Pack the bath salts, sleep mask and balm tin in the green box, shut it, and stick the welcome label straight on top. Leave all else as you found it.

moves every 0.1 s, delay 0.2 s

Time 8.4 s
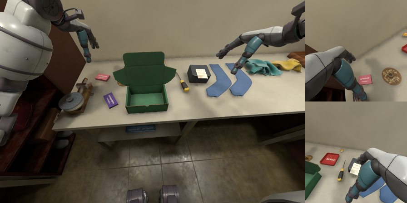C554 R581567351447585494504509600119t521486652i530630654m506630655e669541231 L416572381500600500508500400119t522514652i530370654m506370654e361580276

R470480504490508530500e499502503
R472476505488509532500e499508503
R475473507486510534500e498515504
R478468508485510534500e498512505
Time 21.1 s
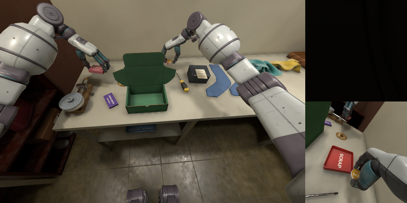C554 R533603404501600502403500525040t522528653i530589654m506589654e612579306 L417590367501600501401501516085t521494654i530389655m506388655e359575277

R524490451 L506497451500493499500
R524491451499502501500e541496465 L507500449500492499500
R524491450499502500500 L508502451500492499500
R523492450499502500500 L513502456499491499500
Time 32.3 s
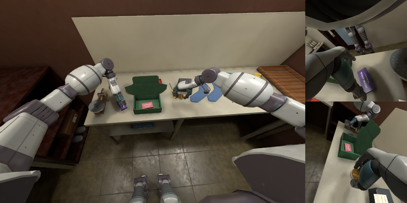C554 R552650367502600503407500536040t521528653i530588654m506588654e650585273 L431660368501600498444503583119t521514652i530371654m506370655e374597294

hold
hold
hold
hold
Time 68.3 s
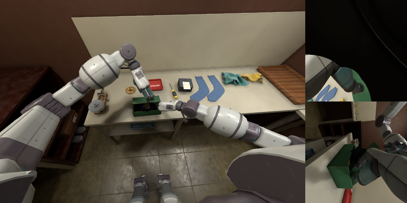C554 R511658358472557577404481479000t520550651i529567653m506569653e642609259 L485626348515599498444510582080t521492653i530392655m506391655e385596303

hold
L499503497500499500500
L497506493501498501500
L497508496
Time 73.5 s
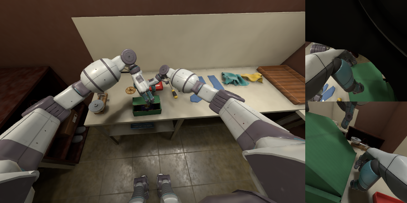C554 R486670385482595476402480494046t521525653i530591655m506591654e589605317 L484632348514599499442509581080t521492653i530392655m506392654e384598301

Rt500470500i493529500m502468456
Rt501470497i493525497m502477450
Rt501480497i496516496m502491468
Rm501497482
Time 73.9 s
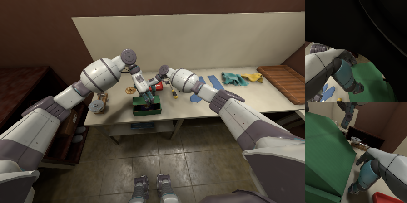C554 R486670385482595476402480494073t521496654i523622655m508557612e589605317 L484632348514599499442509581080t521492653i530392655m506392654e384598301

Rt500496499
Rm500500495
R500500498m500500498 L500502498503500499500
R500500495 L500504494511500496500
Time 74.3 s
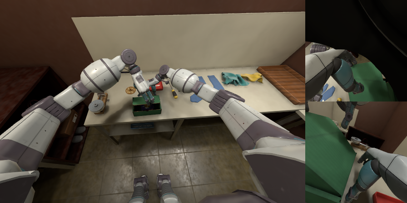C554 R486670385482595476402480494085t522487652i522629653m509554594e589605317 L484632348514599499442509581080t521492653i530392655m506392654e384598301

R500500491 L499506491516500494500e476504478
R500499489 L498507491518500494500
R500500491 L499508494517501495500
L500510497517501496500
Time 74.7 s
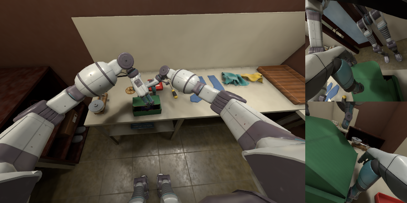C554 R486670382482596477402480494085t520486652i522629653m509554593e591606316 L484634346521596519443497582081t521492653i530391655m506392655e376600294

Rt505500501 L500512499517501497500i500504500
Rt507501501 L499514501517501497500
Rt508501501i500501500 L499514502517501498500i499509501
Rt509501501 L499515504517500500500i498512501
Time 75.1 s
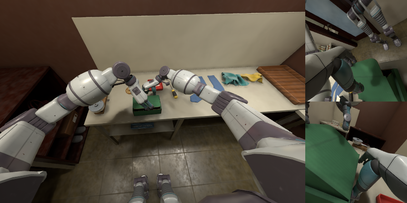C554 R486670382482596477402480494086t516485651i521629653m509554593e591606316 L485637345527588540444481581084t521492653i531384654m506392655e369603285

Rt511501501 L500516507515499501500i498516502
Rt511501501 L500517509513498502500i497518502
Rt513501501i503501500 L499517512510498502500i497520501
Rt514500501 L498517515507498502500i496523501m502496502
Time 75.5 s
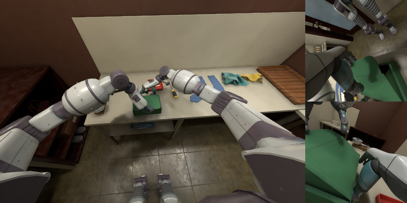C554 R486670382482596477402480494085t516486651i519629652m509554593e591606316 L485642345528578556445465576084t521492653i532381654m504394653e366605279

Rt516500501i505501500 L497515519i496524500
L497512520499498502500i495524500m503491504
L499505517494499501500m502496501
L499500516492499500500i499505500m500500499
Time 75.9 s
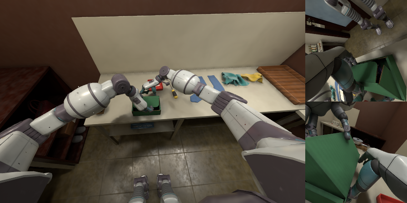C554 R486670381482595476402480494085t528486652i523629653m509554593e591606315 L484648351527577558445463575077t520494653i528402654m506390655e367606278

Rt502501500i501501500 L498499513490499499500i500501500m499502499
L499501509487499499500t501498500i501498500
Rt501500500 L499503506486500499500t501499500i501495500
Rt498500500i500500499 L499504505485500498500i501494500m500501500
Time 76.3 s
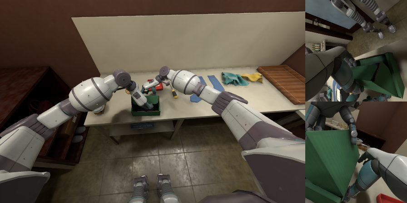C554 R486670381482596476402480494085t528487652i523630653m509554593e592606315 L483648355528584547444474579075t521493653i528403655m506391655e371606284

Ri500499500 L500504504485499498500i501494500
Rt497500499i499498500 L500504504485499499500i501494500
Rt496500500i500496502 L500504504484500499500i501495500
Rt495499500i499494502 L500505505484500498500m499503500
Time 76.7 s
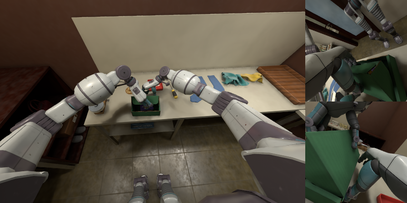C554 R486670381482595476402480494085t526487652i523629652m509554593e592606315 L483649356530591528444493582081t520494653i529396655m506390655e376606289

Ri500493502 L501508502t503497501i500498500
Ri500494501 L501512496503499501500t504496501m499504500
Ri500499500 L501515490512499502500m500505500e486502486
L501516488516499501500t504496500i500502500m500502499
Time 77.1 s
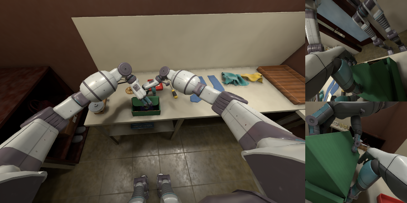C554 R486670381482595476402480495082t522486652i522622654m509554593e592606315 L483652356530593519444501583084t519495653i530392655m506389655e379607291

R500499500i500501500 L501514488514500501500t503492500i500505500
L501511490507500500500
Ri500504499 L501507491t503492501m500503500
Ri500506499 L501507492497499499500t503493501
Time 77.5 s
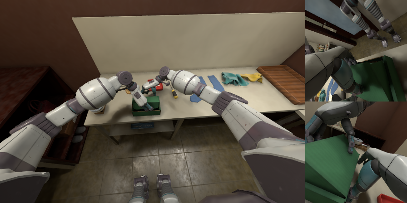C554 R486670381482595476402480494082t521486652i522623654m509554593e592606315 L484657353529588537444484581082t519494653i530396655m506388654e374608285

Ri500506499 L501507493496499499500
Li500500501
Li500501500
Lt504491501
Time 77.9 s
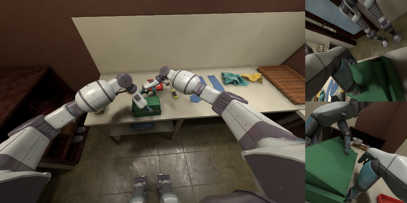C554 R486670381482595476402480494085t521486652i522628653m509554593e592606315 L484658350529589536444486581083t518495653i530396655m506388654e373609283

hold
hold
hold
hold
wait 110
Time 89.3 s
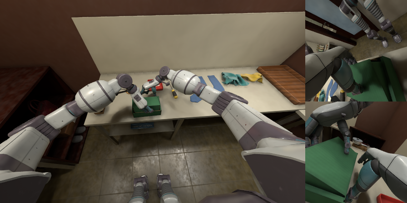C554 R486670381482595476402480494085t521486652i522628653m509554593e592606315 L484658350529589536444486581082t518495653i530396655m506388654e373609283

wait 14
R499490506t500507502i500497501 L498503498
R499480513t500511501i499494501 L497503497497500500500
R502476515501503499500t500513501i499491501 L497503498493500499500
R505481512501506496500t500512500i500490500e510485506 L498504500488499498500
R511485510502510494500t500511500i500490500e519483503 L499505501486499498500
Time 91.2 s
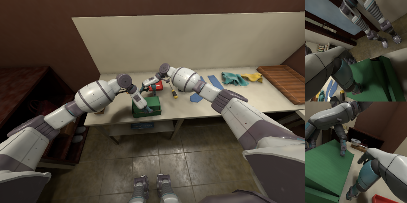C554 R486663385482596477402481496071t522496653i521621655m509554593e592603317 L483658349529590532444489582081t517493653i530396655m506388654e373609283

R516487509504513492500t500511500i500490500e525484498 L500506502486500498500
R519490506505515492500t500511500i500490500e529486494 L501507502489500499500t506493500i500502500m499504500
R519492504505516492500t500511500i500489500 L501508502492499499500i500501500
R519493504506516492500t500511500i500489500 L500508501
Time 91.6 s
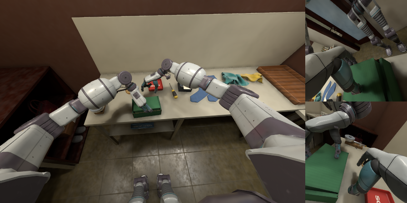C554 R494657389490598486402493516049t521511653i521607655m509554593e601596317 L483659349530594517444503583079t516492653i530396655m506390654e377609287

R519493504506516492500t500510500i500489500 L500506499t505496501i500498500m500502500
R521494502507516493500t500509500i501489500 L500504499t506502501i500494500m501500500
R522496501507516494500t500509500i501489500 Lt507503501
R514497501504510496500t500509500i501489500 L501503499m500499500
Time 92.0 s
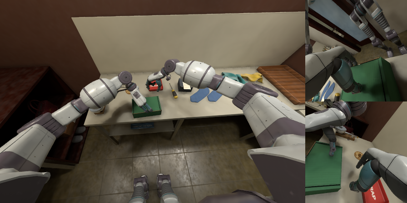C554 R502655391499600495407500537032t521522653i522595655m509554593e613590313 L483660350531594516443505582076t517490653i530395655m506392654e378610287

Rt500509500i500495500 Lt508503500i500499500
R499501502t500503500i500495500 L499503500497500499500t509502500
Rt500503500 Lt509501500
Ri501495499 Lt510501501
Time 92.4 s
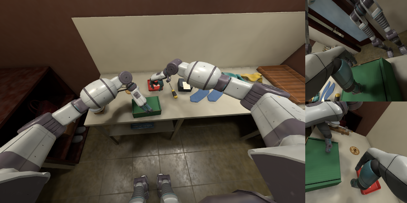C554 R506654391502600498411502545018t521531653i522586655m509554593e616589311 L483660349531594515444505582080t518492653i530392655m506391654e378610287

Rt501509498i502490498m500500497 L500500500500500500500
Rt501514496i502485496m500499496 Lt510501501
Rt501513497 Lt508501500
Rt501509498m500500496 Lt505500500
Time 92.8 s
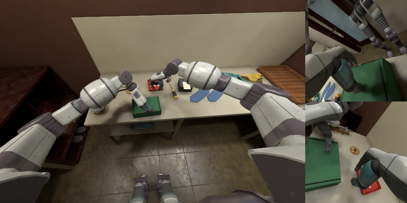C554 R506654391502600498411502545002t522541651i524572652m509554590e616589311 L483660349531594516444504583081t524493654i530392655m506391654e378610287

Ri500499500m500500496
Rt499489503i498513504m500501503 Lt503500500
R507500500502505498500t499486503i498515504m500501506 L499498499497498500500
R517499499505512496500 L497492500494495499500t502500500
